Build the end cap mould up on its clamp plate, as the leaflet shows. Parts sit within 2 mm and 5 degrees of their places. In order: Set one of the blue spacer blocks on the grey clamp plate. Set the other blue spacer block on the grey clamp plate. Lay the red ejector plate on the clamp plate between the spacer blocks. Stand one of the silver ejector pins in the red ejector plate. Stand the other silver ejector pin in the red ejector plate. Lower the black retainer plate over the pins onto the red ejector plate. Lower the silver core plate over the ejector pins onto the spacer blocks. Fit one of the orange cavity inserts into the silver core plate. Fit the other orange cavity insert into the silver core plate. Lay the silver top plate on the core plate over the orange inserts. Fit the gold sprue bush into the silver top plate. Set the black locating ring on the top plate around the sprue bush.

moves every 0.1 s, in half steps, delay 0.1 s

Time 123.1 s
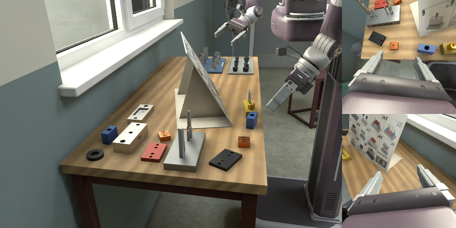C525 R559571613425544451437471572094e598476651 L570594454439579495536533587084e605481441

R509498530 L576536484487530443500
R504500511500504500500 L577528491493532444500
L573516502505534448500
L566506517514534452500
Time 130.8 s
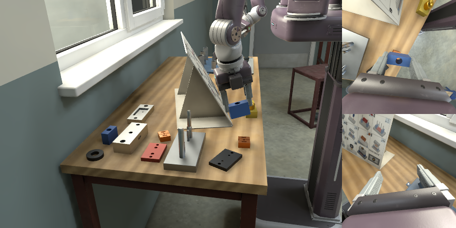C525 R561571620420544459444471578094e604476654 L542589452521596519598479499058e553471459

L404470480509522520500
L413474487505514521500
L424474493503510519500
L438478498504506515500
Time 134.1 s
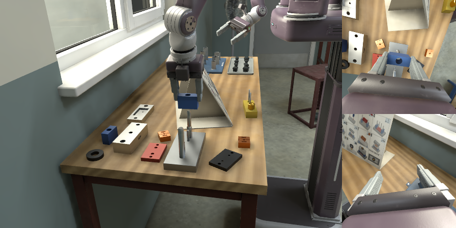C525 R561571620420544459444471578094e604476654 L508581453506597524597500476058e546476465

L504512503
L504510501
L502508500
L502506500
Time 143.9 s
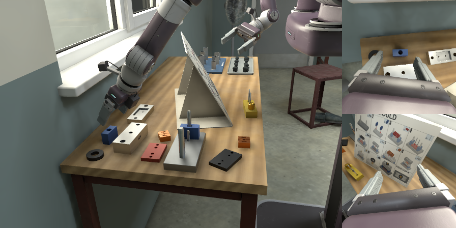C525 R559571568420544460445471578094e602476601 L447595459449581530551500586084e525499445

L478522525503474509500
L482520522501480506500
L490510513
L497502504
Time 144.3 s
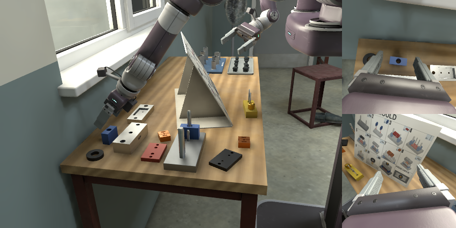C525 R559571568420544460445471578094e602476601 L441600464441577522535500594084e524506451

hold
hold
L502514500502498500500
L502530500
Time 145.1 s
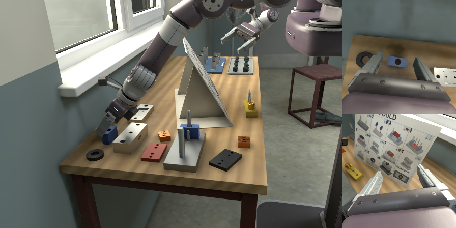C525 R559571568420544460445471578094e602476601 L441608465440577522534499594084e525514452

L502512498
hold
hold
L504498501500500500460
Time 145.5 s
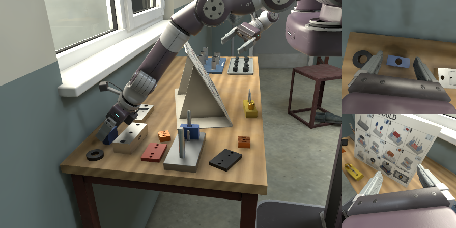C525 R559571568420544460445471578094e602476601 L441611464440577522534499594084e525518451

L504498501500500500460
L502498498500500500460
L502498498500500500490
L502496498500500500490
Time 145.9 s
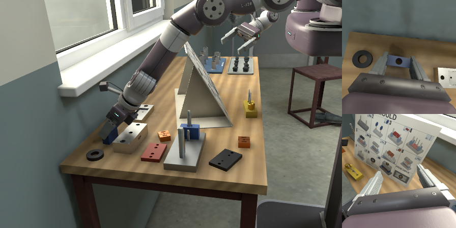C525 R559571568420544460445471578094e602476601 L441611465440577522534499594058e525518452

L502488498500500500490
L502476498
L502462500
L504456501
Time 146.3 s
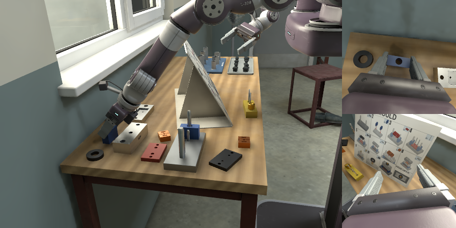C525 R558571568420544460445471578094e602476601 L441611464440577522534499594058e525516452

L506458501
L504464499
L504478499
hold
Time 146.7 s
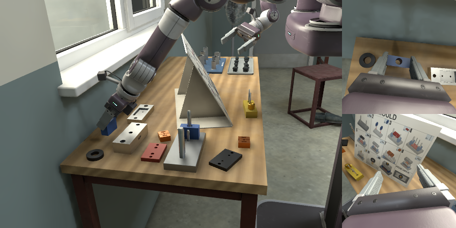C525 R559571568420544460445471578094e602476601 L441602464440577522533499594058e524508452

hold
hold
L516472488
L532448477
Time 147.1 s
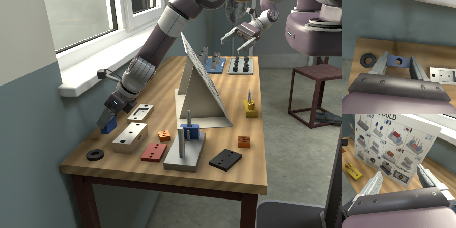C525 R558571568420544460445471578094e602476601 L441602464440577522534499594058e524507452

L552430466
L567430462500502500500
L566444468497518493500
L558464477492534485500
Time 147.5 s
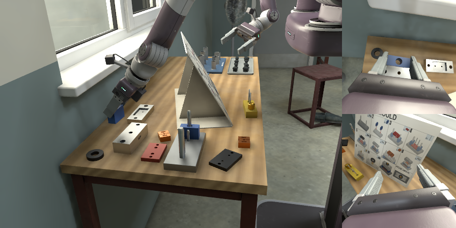C525 R559571568420544460445471578094e602476601 L451588458440577523535500594058e527490448

L547484483487546478500
L539490486486550475500
L537496486481554477500
L537494484479554480500
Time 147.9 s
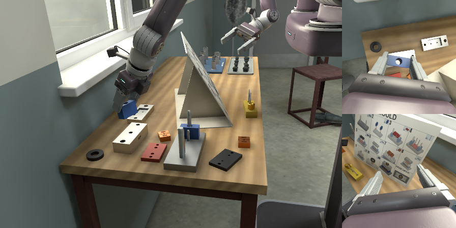C525 R558571568420544460445471578094e602476601 L460585455462587532563499578058e529483442

L537494482475556482500
L534494479474556484500
L529494480474558486500
L527494480475558490500
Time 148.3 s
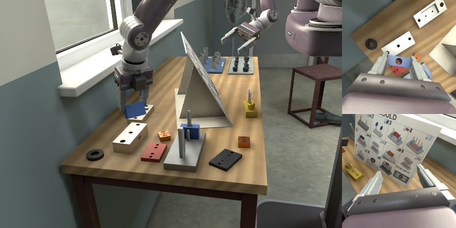C525 R559571568420544460445471578094e602476601 L467585451486595527588500547058e528484442

L525494480475558492500
L524494479475560494500
L522492479476558498500
L520492479478560501500
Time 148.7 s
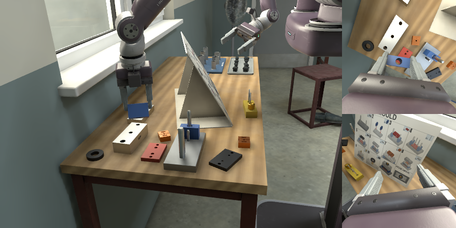C525 R559571568420544460445471578094e602476601 L471584447499599513600500507058e528486444

L518492478479562503500
L516490478481562505500
L516490478485560506500
L514490478487560506500
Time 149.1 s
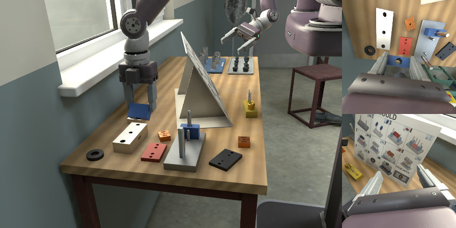C525 R559571568420544460445471578094e602476601 L474583443499600499593501463058e529482447

L513492480489562506500
L513490482491562505500
L513488482493562503500
L513490482495558503500
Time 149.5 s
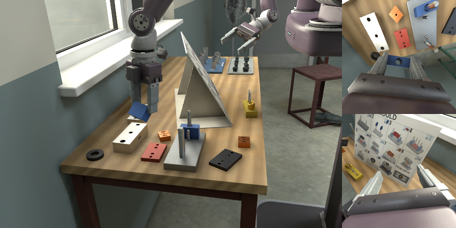C525 R559571568420544460445471578094e602476601 L476582439494600494572501431058e531477446

L510494489498538502500
hold
hold
hold
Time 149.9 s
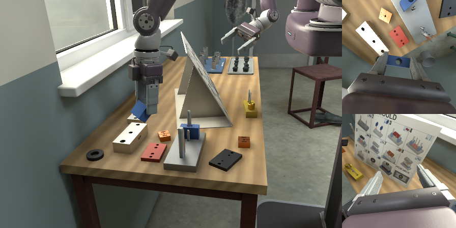C525 R559571568420544460445471578094e602476601 L478581437491599495549500413058e532475445

L507492493500526500500
L512488486500552500500
L517488482503564496500
L519490485501562494500
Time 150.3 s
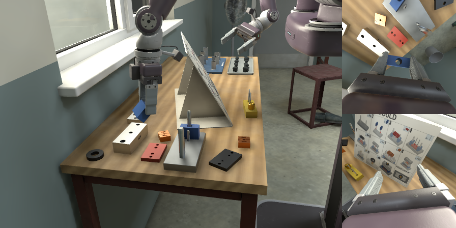C525 R558571568420544460445471578094e602476601 L479581435491600497528500404058e533473443

L519490485500562490500
L519488485498560489500
L521488485498560488500
L523490485496560485500
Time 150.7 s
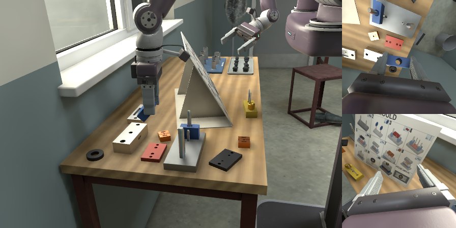C525 R558571568420544460445471578094e602476601 L483579432498600500484500401058e533473440

L525490486493560483500
L525490486490560484500
L525490486486560484500
L525490486484558483500
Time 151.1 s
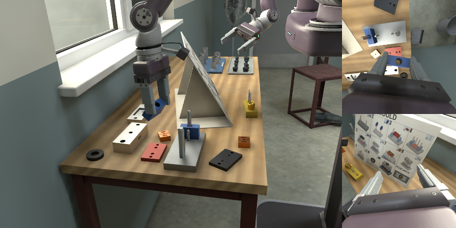C525 R559571568420544460445471578094e602476601 L487578429509599494443500418058e533473440

L524492488482556483500
L526494488480556485500
L526496488478556486500
L524498488474558488500
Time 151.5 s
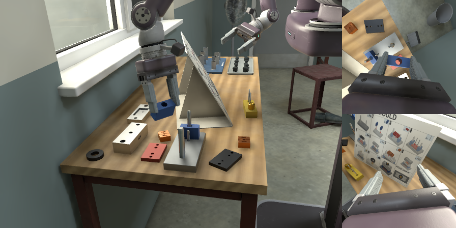C525 R559571568420544460445471578094e602476601 L492577427515597479418500443058e533473444

L524500490473556490500
L522502491473554492500
L521502493472550496500
L519502495474546498500
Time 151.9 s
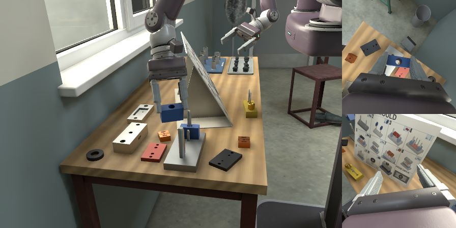C525 R559571568420544460445471578094e602476601 L496578424507588454401500485058e534471450

L517504497478542501500
L514504498480536501500
L514506500484532501500
L512504500488526502500
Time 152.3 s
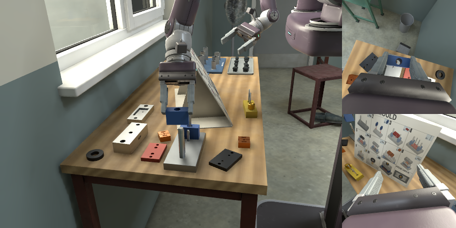C525 R559571568420544460445471578094e602476601 L499579423493580441401500512058e535471456

L510502500491514503500
hold
L504498501500500500500
hold
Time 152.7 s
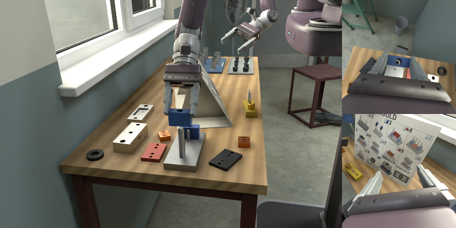C525 R559571568420544460445471578094e602476601 L501580423485576437403500523058e535472457

hold
L502500498
L502504498
L502506498
L502508500500502500500
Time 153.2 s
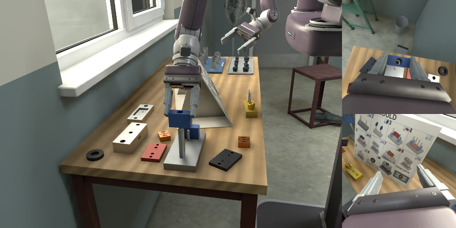C525 R559571568420544460445471578094e602476601 L501581423485577437403500523058e535472457

L502508500
L504506501
L502506500
L502506500
